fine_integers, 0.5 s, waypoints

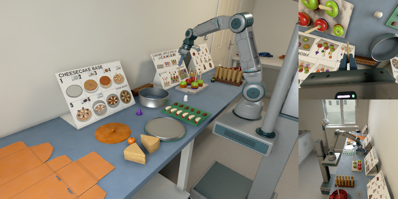R 595 -25 217, 25 11 -96, -42 91 0, 7. Base. Camera -162 1148 544, 61 -68 -42, -73 -68 3
59535,-2520,21658,-6209,28011,811,681,0,0,0

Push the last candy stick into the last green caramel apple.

55833,-9452,21519,-6201,28045,790,0,-3,0,-3
